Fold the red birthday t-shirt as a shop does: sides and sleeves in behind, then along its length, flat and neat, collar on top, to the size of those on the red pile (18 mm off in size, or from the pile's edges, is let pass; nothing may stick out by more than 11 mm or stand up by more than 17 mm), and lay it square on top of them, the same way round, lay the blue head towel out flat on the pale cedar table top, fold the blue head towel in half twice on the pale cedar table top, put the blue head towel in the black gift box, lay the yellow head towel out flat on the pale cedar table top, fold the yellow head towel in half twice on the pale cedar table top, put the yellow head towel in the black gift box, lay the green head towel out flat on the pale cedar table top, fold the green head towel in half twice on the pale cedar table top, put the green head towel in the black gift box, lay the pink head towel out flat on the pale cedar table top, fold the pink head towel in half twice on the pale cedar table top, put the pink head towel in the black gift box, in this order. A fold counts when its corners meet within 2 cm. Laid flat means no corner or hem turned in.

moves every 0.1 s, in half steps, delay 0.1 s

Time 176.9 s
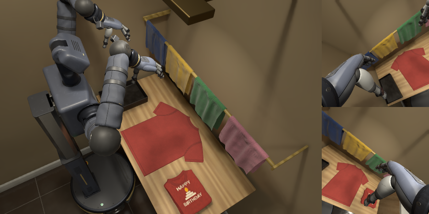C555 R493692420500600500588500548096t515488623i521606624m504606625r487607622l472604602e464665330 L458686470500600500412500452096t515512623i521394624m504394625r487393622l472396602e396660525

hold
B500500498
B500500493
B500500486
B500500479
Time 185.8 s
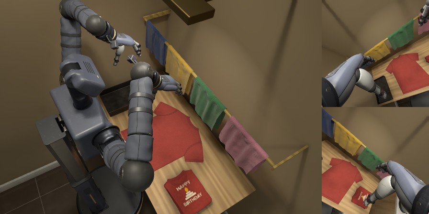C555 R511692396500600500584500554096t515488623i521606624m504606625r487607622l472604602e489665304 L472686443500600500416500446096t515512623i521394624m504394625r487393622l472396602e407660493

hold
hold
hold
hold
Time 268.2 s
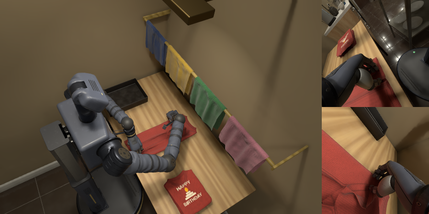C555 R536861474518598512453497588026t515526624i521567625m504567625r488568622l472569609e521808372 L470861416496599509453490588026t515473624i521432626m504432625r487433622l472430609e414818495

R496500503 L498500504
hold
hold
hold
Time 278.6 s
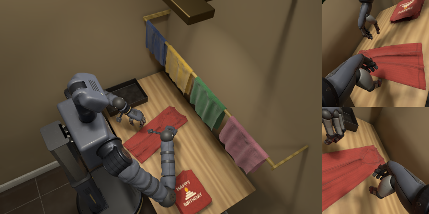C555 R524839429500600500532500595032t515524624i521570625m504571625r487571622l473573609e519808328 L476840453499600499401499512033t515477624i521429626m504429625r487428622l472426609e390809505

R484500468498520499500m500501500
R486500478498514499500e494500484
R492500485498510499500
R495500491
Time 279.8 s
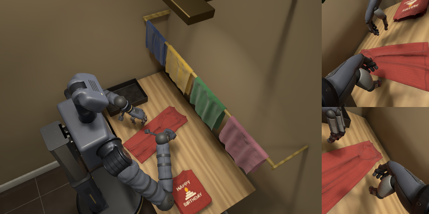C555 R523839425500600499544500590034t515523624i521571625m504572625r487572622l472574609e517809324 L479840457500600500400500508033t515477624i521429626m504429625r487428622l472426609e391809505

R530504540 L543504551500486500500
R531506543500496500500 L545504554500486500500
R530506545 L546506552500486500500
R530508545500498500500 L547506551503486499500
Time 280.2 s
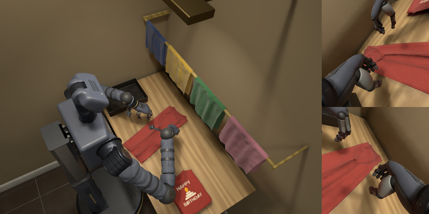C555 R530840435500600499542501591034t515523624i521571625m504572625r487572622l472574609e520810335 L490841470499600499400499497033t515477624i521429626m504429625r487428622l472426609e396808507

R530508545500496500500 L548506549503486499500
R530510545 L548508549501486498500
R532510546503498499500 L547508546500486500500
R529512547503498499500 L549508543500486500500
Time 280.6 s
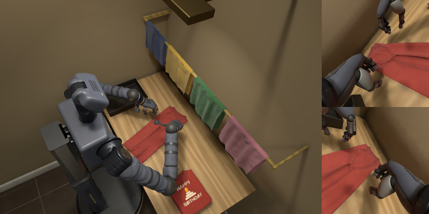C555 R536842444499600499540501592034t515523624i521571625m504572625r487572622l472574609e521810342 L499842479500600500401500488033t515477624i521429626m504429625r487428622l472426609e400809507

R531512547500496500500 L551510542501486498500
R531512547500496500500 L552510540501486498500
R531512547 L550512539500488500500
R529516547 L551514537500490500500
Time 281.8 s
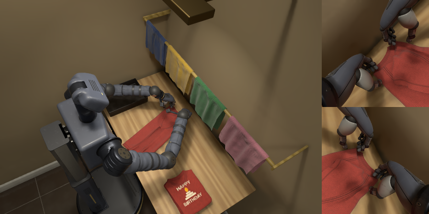C555 R554855475499600500537501593034t515523624i521571625m504572625r487572622l472574609e521806376 L531855502499600500405499469033t515477624i521429626m504429625r487428622l472426609e427809500

R510512520 L517514510501498498500
R504506511 L511506505
hold
L500498500
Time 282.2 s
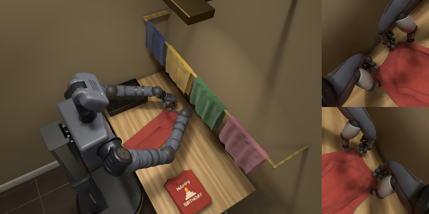C555 R556858479499600499536501593034t515523624i521571625m504572625r487572622l472574609e520804382 L535858504500600500405500468033t515477624i521429626m504429625r487428622l472426609e431809498

hold
hold
R500502500 L497502501
R503506499 L497506501
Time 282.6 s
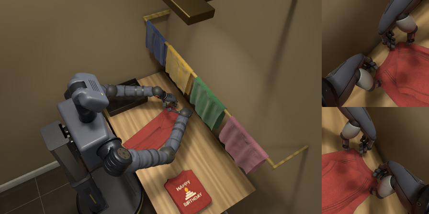C555 R556858479499600500536501593034t515523624i521571625m504572625r487572622l472574609e520804382 L535858504500600501405500468033t515477624i521429626m504429625r487428622l472426609e431809499

R503508499 L497508501
R504510500 L497512501
R504514500501502498500 L496514503
R505514498 L496516503499498502500
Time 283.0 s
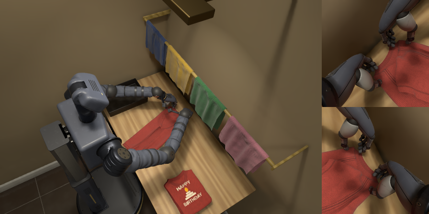C555 R557860479500600500536500593034t515523624i521571625m504572625r487572622l472574609e520804383 L534860505500600501405501468033t515477624i521429626m504429625r487428622l472426609e430810498

R505514498 L495516502
R504512500 L496514500
R503510499 L497510501
R502506501 L497506501
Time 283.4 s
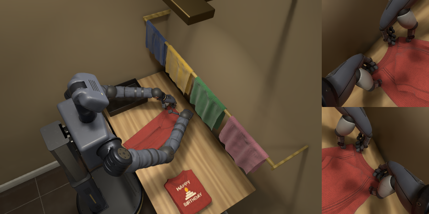C555 R558863478500600500537500593034t515523624i521571625m504572625r487572622l472574609e519804383 L533863505500600500405500467033t515477624i521429626m504429625r487428622l472426609e430810497

Lt500501500
R500500500
Rt500500501
hold
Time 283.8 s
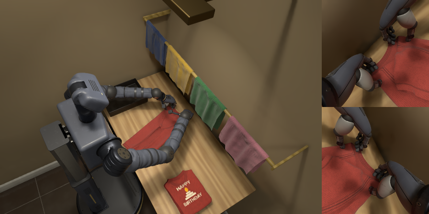C555 R558863478500600500537500593034t515522624i521571625m504572625r487572622l472574609e519804383 L533863505500600500405500467034t515478624i521429626m504429625r487428622l472426609e430810497

hold
R500502500 L500502500
R500504500t501499500 L500504500
L500504500t499501501
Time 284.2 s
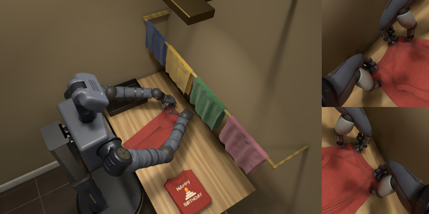C555 R558863478500600500537500593034t515523625i521571625m504572625r487572622l472574609e519804384 L533864505500600500405500467034t515478624i521429626m504429625r487428622l472426609e430811497

L500504500
R500504500
Rt500499500 L500506500
R500504500
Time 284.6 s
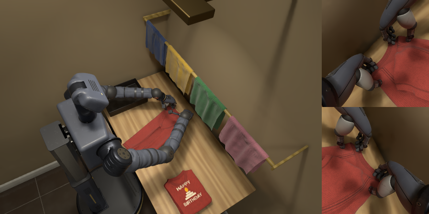C555 R558863478500600500537500593034t515522625i521571625m504572625r487572622l472574609e519804384 L533864505500600500405500467034t515478625i521429626m504429625r487428622l472426609e430811497

R500506500 L499506502
hold
hold
hold
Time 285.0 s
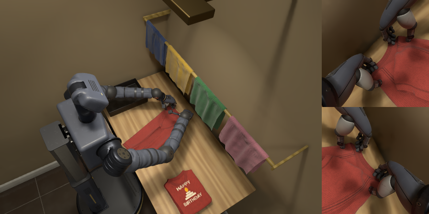C555 R558864478500600500537500593034t515522624i521571625m504572625r487572622l472574609e519804384 L533864505500600500405500467034t515478625i521429626m504429625r487428622l472426609e430810497

Rt500503500i500499500m500499500r500494500l500494500 Lt500498500i500502500m500502500r500502500l500502500
R499506497t501510498i500496499m500497499 L497508501
R498506495t501516496i499492498m500495498 L496508500t500495499i500502500m500501500r500507500l500507500
Rt502517496i499492499m500495499 L496506500t501489497i500506498m500502499r500507500l500507500
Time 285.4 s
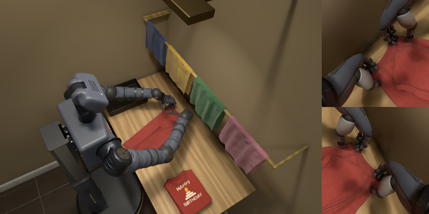C555 R558864478500600500537500593023t515530623i521567624m504569624r487566622l472568609e519804383 L533864505500600500405500467031t515476625i521430626m504430625r487431622l472429609e430811497

R499504497i500494499r500498500l500498500 L496506500t501483496i500509498m500504499
R499504497t501507499i500496500m500497500r500498500l500498500 L496506500t502483496i500509498m500504499
R500504496t500505499i500496499m500496499r500496500l500496500 L496504500m500503499
R500502496i500496499 L496504498t500493498i500504499m500503499r500502500l501502500
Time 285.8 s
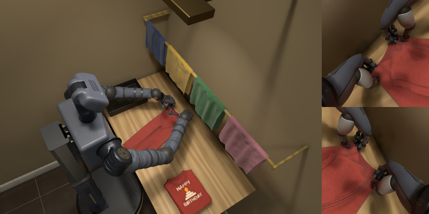C555 R558864477500600500537500593008t517541621i521561624m504566624r487565622l472566609e519805382 L532864505500600500405500467009t516461621i521439624m504434624r487436622l472434609e429811497

R500504496t500504499i500496499m500496500r500496500l500497500 L496504498t500495499i500504500m500504500r500503500l501503500
R500504496l500498500 L496504498i500504499
R500504496i500497500m500497500l500498500 L496504500t500496499i500504499m500503500r500503500l500503500
R498504495500500500500t500504499m500496499r500498500l500498500 L494506499t500495499i499505499m500504500r500503500l500503500
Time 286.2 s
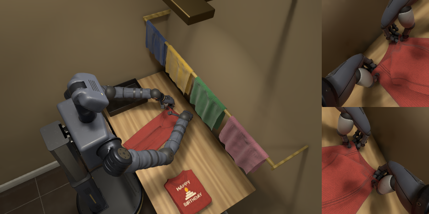C555 R557864477500600500537500593002t517543620i521559623m504562624r487560622l472562609e519806381 L531864504500600500405500467003t517457621i521441624m504437624r487439622l473437609e428811498

R498506495i500496499r500498500l500498500 L494506499m500503499
R499506493r500498500 L494506499m500503499r500503500l500502500
Rt500504499i500495499m500497500r500498500l501498500 L494508499t500494498i500506498m500504499r500503500l500502500
R500506496 L494508499
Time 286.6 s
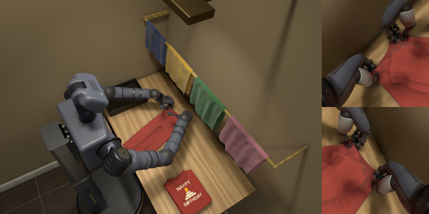C555 R557864476500600501536499593001t517544621i521559624m504561624r487559622l472560609e519806380 L530864504500600500405500467001t517457621i520441624m504439624r487442622l473440609e427812498

R500506496t500505499
Rt500506498i500494499m500496499r500498499l500499500 Lt500494498i500507498l500501500
Rl500499500
Rm500496499r500498500l500498500 Lr500501500
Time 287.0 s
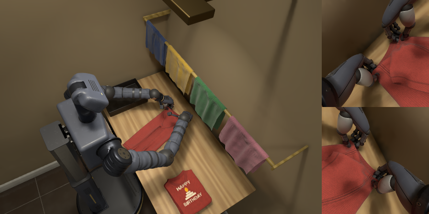C555 R557864476501600501536499593001t517544621i521558625m504560625r487557622l473559609e519806380 L530864504500600500405500467001t517457621i521441624m504439625r487443622l473442609e427812498

Rt499507498i499493498m501496499r500498500 Lt500493497m500504499r500502500l500501500
hold
Rm500495499r500498500l500499500
Rt500508497l500499500
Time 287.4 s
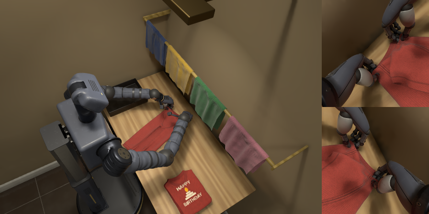C555 R557864476500600501536499593000t517544622i521558625m504559625r487556622l473557609e519806379 L530864504500600500405500467001t517457621i521442624m504440625r487444622l472443609e427812498

Ri500492497r500498500
Rt500509496l500499500
Rm501495498
R500504496 L496504498
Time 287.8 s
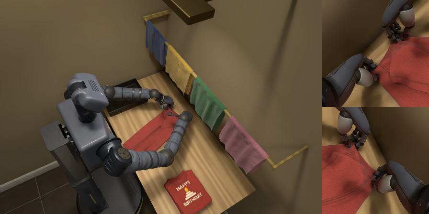C555 R557864476500600501536499593000t517544622i521558625m504558625r487554622l472556609e519806379 L530864504500600500405500467001t517457621i521442624m504440625r487444622l472443609e427812498

R498498495 L495496497
R494488493 L492486494
R492476489 L489474490i499507498
R485466484 L484464486500502500500
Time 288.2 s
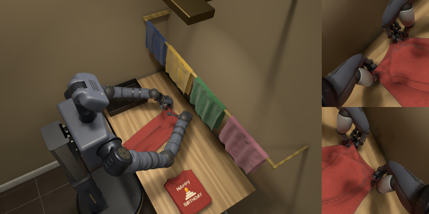C555 R556862474500600500537500593000t517543622i521558625m504557625r487554622l472556609e519807378 L529863503500600500405500467001t517457621i521442624m504440625r487444622l472443609e426812498

R480460482 L480458482501502498500t500492497
R478458476501500498500 L477458478i500507498m500503499
R474458475504500497500 L474460475504500497500r501501499l500501500
R472460474504500497500 L473462472504500497500m500504499
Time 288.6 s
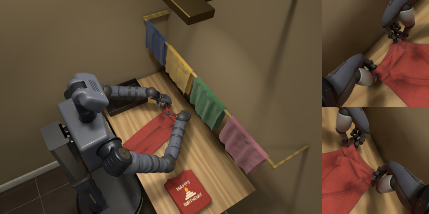C555 R551853470502600502537498593000t517544622i521558625m504557625r487554622l472556609e521809369 L524853498501600502405502468001t517457622i521442625m504441625r487444622l472443609e420811501

R473462472504500497500t500509497 L471462471504500497500t500491497i500507498r500501500
R471462471502500496500 L471462473504500497500r500501500
R471462473504500497500 L471462473504500497500i499508498l500501500
R471462473504500497500i499491497r500499500l500499500 L471462473504500497500t500490496i499508497r500502500
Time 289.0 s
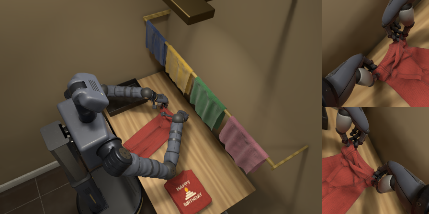C555 R545844464504600504537494593000t517544622i521558625m504557625r487554622l472556609e521810361 L518845492504600505405505468000t516456622i521443625m504443624r488445622l472444609e416812502

R471464471504500495500 L471462471504500495500m501503499l500501500
R471462471504500495500t500509496 L471462471504500495500i500509497
R471464471504500495500 L471464471504500495500
R470466470504500495500 L470466470504500495500m500502499
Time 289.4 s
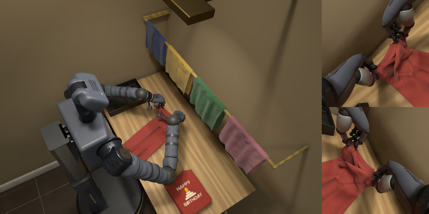C555 R540837458508599507537490593000t517544622i521558625m504557625r487553622l472555609e521811355 L513837487507599507406509468000t516456622i521443625m504444624r487447622l472445609e413812502

R468468470504500495500 L468468470504500495500e489498506
R469470468504498495500 L468470470504500495500t501490496l500501500
R467472467504498495500 L467472467504500495500
R467474467504500495500 L466474464506500496500
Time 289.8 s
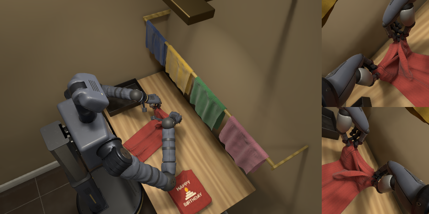C555 R533831452511599511535485592000t517544622i521558625m504557625r487553622l472555609e521812349 L506831481511599511406514469000t516457622i521443625m504444624r487447622l472445609e410812503

R465476466504500495500e496498467 L465476466506500496500r500501500
R466478469504500495500e495498469 L467478467504500495500
R469482472504500495500e493500472 L470482470504500495500
R475488477504500497500 L475486477504500497500
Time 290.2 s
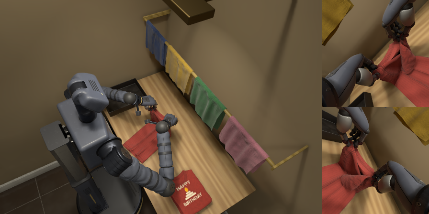C555 R526825445515598515535480592000t517544622i521558625m504557625r487553622l472555609e519812341 L499825474515598515407519469000t516457622i521443625m504444624r487447622l472446609e407813502

R483492483502500496500 L483490483504500497500
R492494489 L492496489
R495498496 L495498496
hold
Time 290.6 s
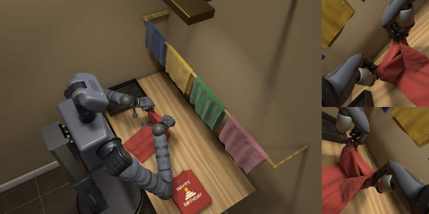C555 R523824442517597517535478591000t517544622i521558625m504557625r487553622l472555609e518812338 L496824470517597517407521470000t516456622i521443625m504444624r487448622l472446609e406814500

L500500500
hold
L500500500
hold
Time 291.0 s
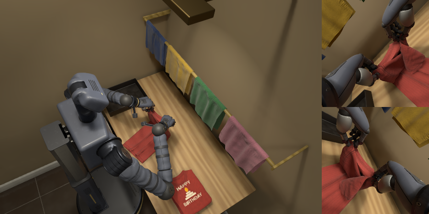C555 R523824442517597516535479591000t517544622i521558625m504557625r487553622l472555609e518812338 L496824470516597517407521470000t516456622i521443625m504444624r487448622l472446609e406814500

hold
hold
hold
hold
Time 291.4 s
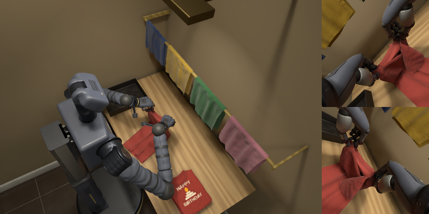C555 R523824442517597516535479591000t517544622i521558625m504557625r487553622l472555609e518812338 L496824471516597517407521470000t516456622i521443625m504444624r487448622l472446609e406814500

hold
hold
hold
hold
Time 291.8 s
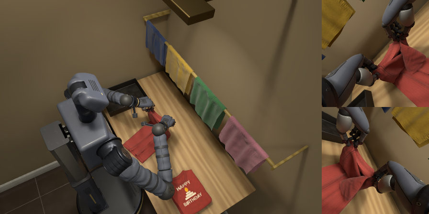C555 R523824442517597516535479591000t517544622i521558625m504557625r487553622l472555609e518812338 L496824471516597517407521470000t516456622i521443625m504444624r487448622l472446609e406814500

hold
hold
hold
hold
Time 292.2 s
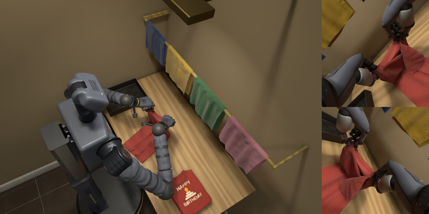C555 R523824442517597516535479591000t517544622i521558625m504557625r487553622l472555609e518812338 L496824471516597517407521470000t516456622i521443625m504444624r487448622l472446609e406814500

L500500500
hold
R500502500e496492494 L500502500e493490501
Re492486489 Le487482499
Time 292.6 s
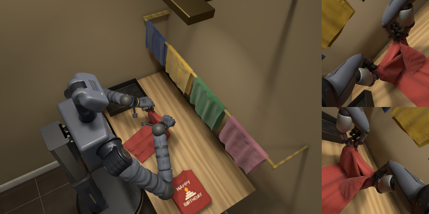C555 R523824442517597516535479591000t517544622i521558625m504557625r487553622l472555609e518812338 L496824471516597517407521470000t516456622i521443625m504444624r487448622l472446609e406814500

Re490480489 Le484478497
Re488478488 Le482476496
Re486476487 Le480470495
Re484472486 Le480468495
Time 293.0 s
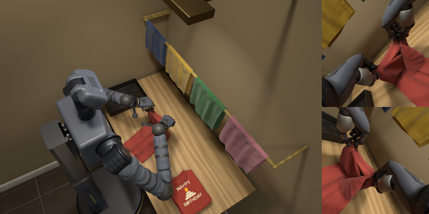C555 R523824442517597516534479591000t517544622i521558625m504557625r487553622l472555609e515807336 L496824470516597517407521470000t516456622i521443625m504444624r487448622l472446609e403808500

Re484470486 Le481466493
Re484468488 Le481464493
Re484466488 Le482462492
Re485466489 Le484462492
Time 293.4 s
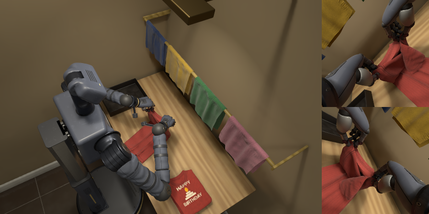C555 R523824442517597516535479591000t517544622i521558625m504557625r487553622l472555609e513802334 L496824471516597517407521470000t516456622i521443625m504444624r487448622l472446609e400802498

Re485466491 Le484464492
Re486468491 L500500500e486466491
Re487470494 Le488468492
Re489474495 Le492472494
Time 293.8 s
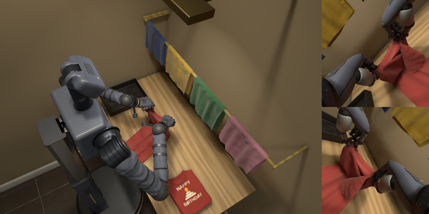C555 R523824442517597516535479591000t517544622i521558625m504557625r487553622l472555609e509793332 L496824471516597517407521470000t516456622i521443625m504444624r487448622l472446609e396793496

R500498500e491478496 L500498500e494476495
Re493484497 Le495482496
L500498500
Re497494496 Le498492499
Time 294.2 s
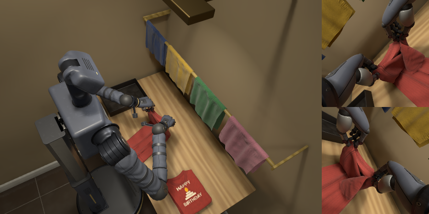C555 R523824442517597516535479591000t517544622i521558625m504557625r487553622l472555609e508790331 L496824471516597517407521470000t516456622i521443625m504444624r487448622l472446609e395789495

hold
hold
hold
hold
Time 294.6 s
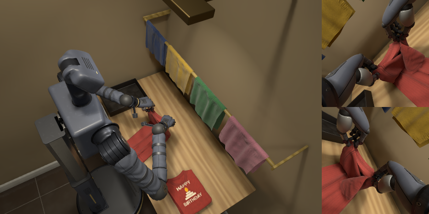C555 R523824442517597516535479591000t517544622i521558625m504557625r487553622l472555609e508789331 L496824471516597517407521470000t516456622i521443625m504444624r487448622l472446609e395788495

hold
hold
R494500493503500499500 L495500496501500498500
R488502488504500497500 L490502489
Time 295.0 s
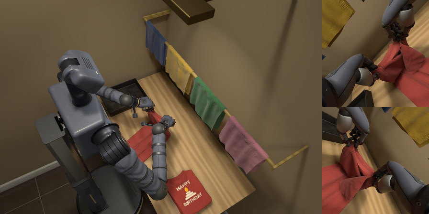C555 R523824442517597517535478591000t517544622i521558625m504557625r487553622l472555609e507789331 L496824470517597517407521470000t516456622i521443625m504444624r487448622l472446609e394788495

R482504483504500497500 L482506481504500495500
R475508477504500495500 L476508476505500494500
R470512470505500494500 L470512470505500494500
R466514469508500493500 L466516469508500493500
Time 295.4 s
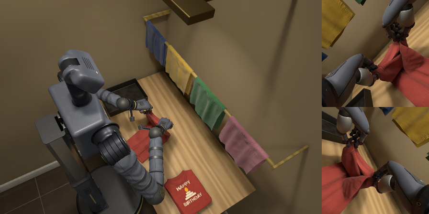C555 R519825438520596520534474591000t517544622i521558625m504557625r487553622l472555609e504790327 L492825466520596520408525470000t516456622i521443625m504444624r487448622l472446609e391790493

R467518467508500493500 L465518466508500493500
R467520467508500493500 L467518467508500493500
R466522469508500493500 L469520468508500493500
R468522470508500493500 L470524470508500493500
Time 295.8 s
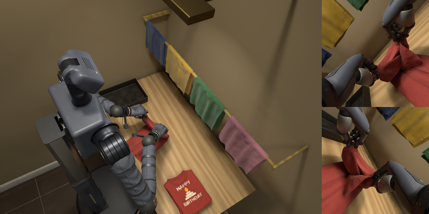C555 R511830430526593526532466589000t517544622i521558625m504557625r487553622l472555609e492791315 L484830459526593526410533472000t516456622i521443625m504444624r487448622l472446609e383792486

R470526470506500492500 L470526470505500494500e475504482
R471530471505500494500 L471528471505500494500e479504484
R472532474507500494500 L472532474507500494500
R472532474507500494500 L472534474507500494500
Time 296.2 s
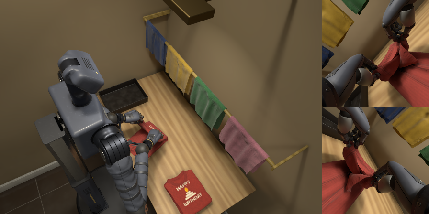C555 R505836424530590531530461587000t517544622i521558625m504557625r487553622l472555609e481791308 L478835453530590530411538474000t516456622i521443625m504444624r487448622l472446609e378793482

R472534474505502494500e441498479 L472534474505500494500
R472534474505502494500e435498483 L473534472505500494500
R472534474505500494500 L473534472505500494500
R474534475505500494500 L472534474505500494500
